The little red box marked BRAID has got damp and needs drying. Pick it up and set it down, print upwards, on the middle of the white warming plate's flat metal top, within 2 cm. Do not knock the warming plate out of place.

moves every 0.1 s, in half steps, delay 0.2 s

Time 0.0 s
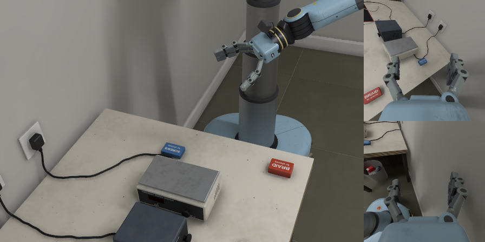C540 R474675653433547443429481567104e573615727 L520671496415539465453475585104e637608521

hold
L511510494503496496500
L529528486505490488500
L548544476507484483500
L564558467509478479500
L571564463510474476500
L572566465511474474500
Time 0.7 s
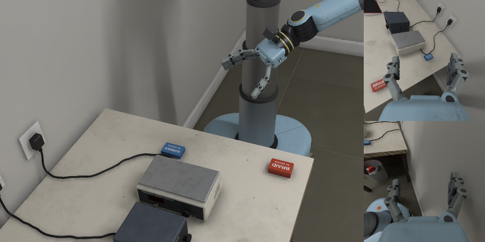C540 R474675653433547443429481567104e573615727 L530680491425551458441476577104e638606521

L570566466512474473500
L567564468511474474500
L558558468511474474500
L550554470511474474500
L542556473510478476500
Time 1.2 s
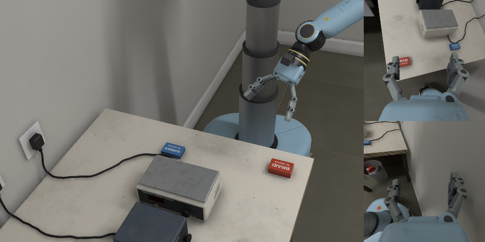C540 R474675653433547443429481567104e573615727 L548697482451570448420486558104e637608522

L539564472509482479500
L532572467507486483500
L522576465505488488500
L511568469502492492500
L501552477503494494500
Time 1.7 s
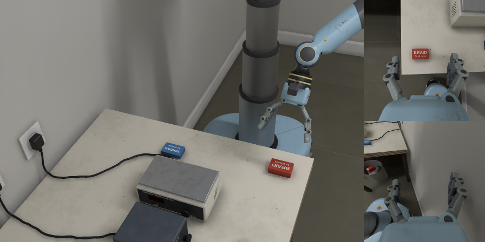C540 R474675653433547443429481567104e573615727 L558716473473581448410498543104e630619527

L498530488503496496500
L498512496
hold
L500498500
hold
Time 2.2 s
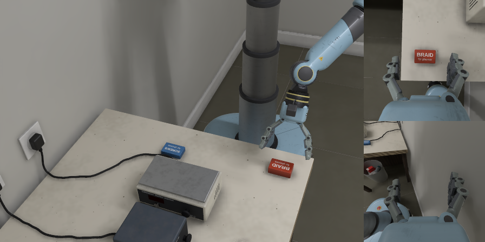C540 R474675653433547443429480567104e573615727 L558724470477582448409500541104e624625529

hold
L497514495500498500496
L492530489500498500491
L489534488
L492530489500500500497
L495524491
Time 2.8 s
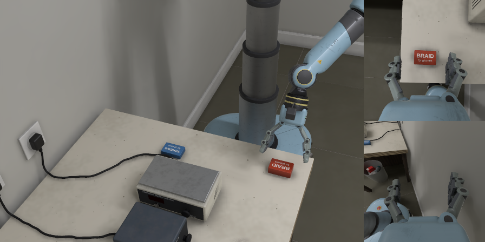C540 R474675653433547443429481567104e573615727 L557728468477582448408500540095e619629530

L496518493
L498510496
hold
hold
L500498500500500500460
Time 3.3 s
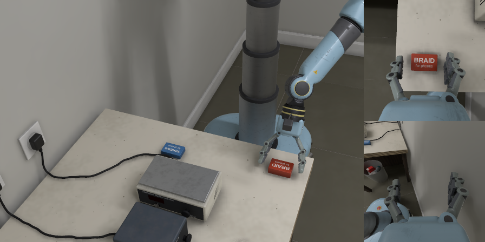C540 R474675653433547443429481567104e573615727 L556733466477582448408500540092e615631531

L500500500500500500460
L500500500500500500460
L500500500500500500460
L500498500500500500460
L500498500500500500490
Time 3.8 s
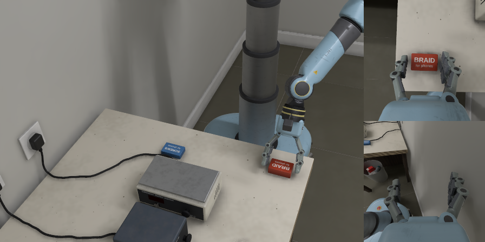C540 R474675653433547443429481567104e573615727 L556733466477582448408500540063e615631531

L500500500500500500490
L500500500499500498490
hold
L500500500500500500500
L500500500
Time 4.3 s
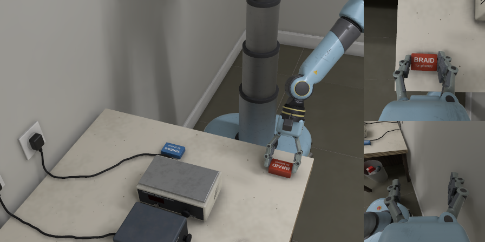C540 R474675653433547443429481567104e573615727 L556733466478582448408501540061e615631531

hold
hold
L500474500
L500446500
L494422497
L483410493
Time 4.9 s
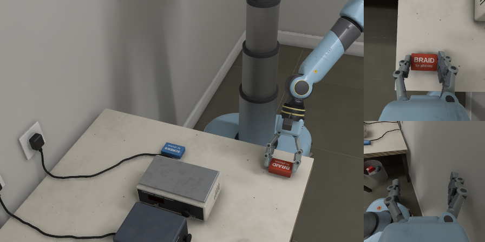C540 R473675653433547443429481567104e573615727 L556729466478582448408500540061e619628529

L463410491
L442418486500502500500
L420438480500508500500
L407458476500514500500
L399476473498514501500
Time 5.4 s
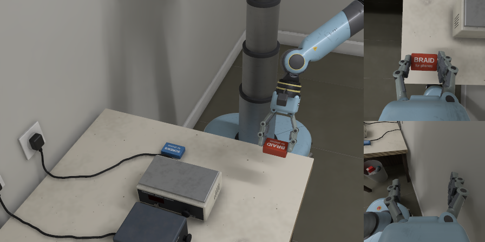C540 R474675653433547443429480567104e573615727 L546707464477582448409500541061e621619517

L397488474498512501500
L397496474500512500500
L397498474501512502500
L397496474499510503500
L397496474498510501500
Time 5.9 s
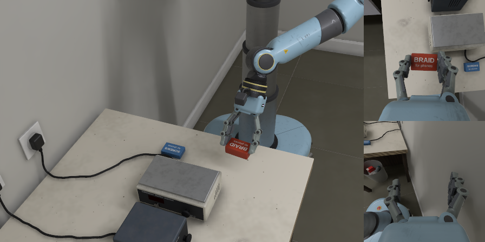C540 R474675653433547443429481568104e573615726 L518703457471583452415501552061e600631517

L397500474498514501500
L401504474498514501500
L415514478498510501500
L431524483500506500500
L458532491500504500500
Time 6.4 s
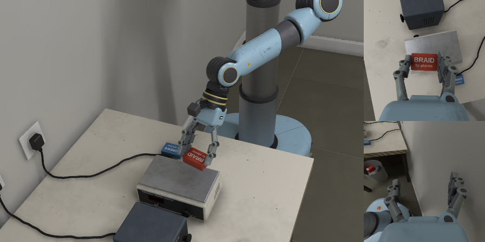C540 R474675653433547443429480568104e574615726 L491704449465582455421500561061e571635518

L482532496
L497522499498502501500
hold
hold
hold
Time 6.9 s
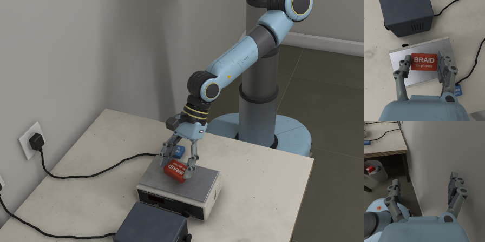C540 R474675653433547443429480567104e573615727 L483711447464582456423500564061e561633518

hold
L500504500
L500508500
L500510500
L500510500
L500508500
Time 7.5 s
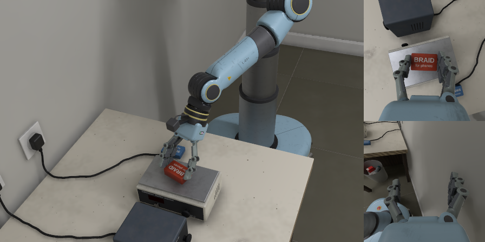C540 R474675653433547443429480567104e573615727 L483712448464582456423500564061e560633519

L502508499
L500510500
L501512502
L500500500
hold
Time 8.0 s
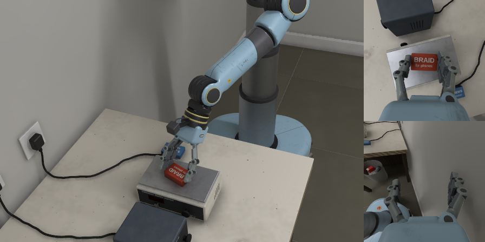C540 R474675653433547443429481567104e573615727 L483714447463582456423500564061e558633518

L500500500
hold
hold
hold
L502500499500500500527
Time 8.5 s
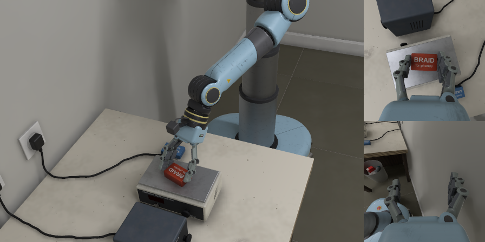C540 R474675653433547443429481568104e573615727 L483714448464582456423500564061e559633519

hold
hold
hold
hold
hold
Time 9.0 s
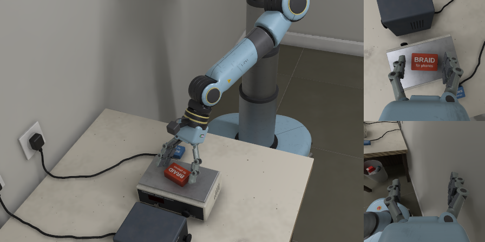C540 R474675653433547443429481567104e573615727 L483714447464582456423500564088e559633519

L501488502
L503466505
L510442510502500499500
L517424518505500497500
L520424523506500494500
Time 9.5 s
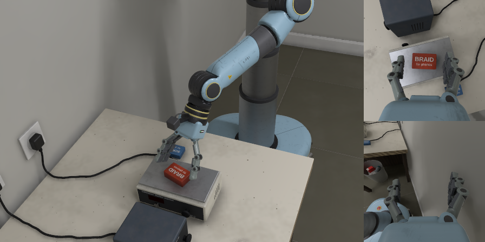C540 R473675653433547443429481567104e573615727 L484707449464582456423500564088e565634518

L520436523508500493500
L514458517506500494500
L507482508
L501496502502500499500
hold
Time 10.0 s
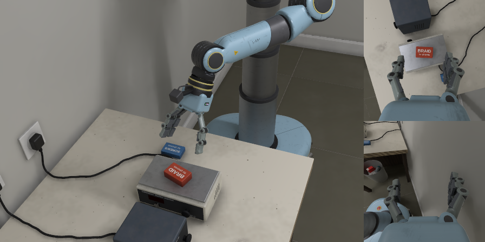C540 R474675653433547443429481567104e573615727 L488693453467586460423501564088e575634516

hold
hold
hold
hold
hold
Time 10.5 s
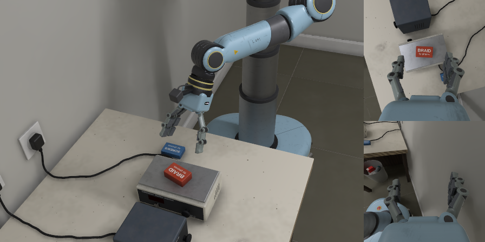C540 R474675653433547443429481567104e573615727 L488693453468586460423500564088e575633516

hold
hold
hold
hold
hold
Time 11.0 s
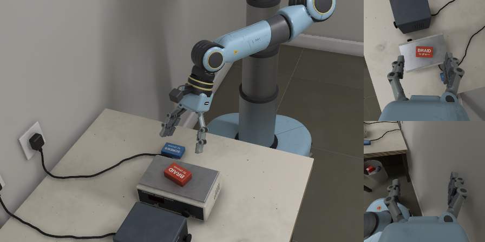C540 R474675653433547443429481567104e573615727 L488693453468586460423500564088e575633516

done
